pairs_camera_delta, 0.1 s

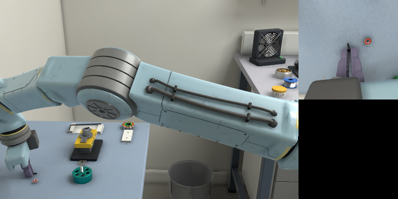R -293 170 844, 15 89 42, 24 38 -89, 5. Base. Camera 502, -1 -92 -40

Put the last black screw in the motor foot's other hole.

position x=+0 y=-7 z=-3 rotation rx=+0.0 ry=-0.1 rz=+0.2 grip=-5 | base forward=+0 left=+0 turn_left=+0.0
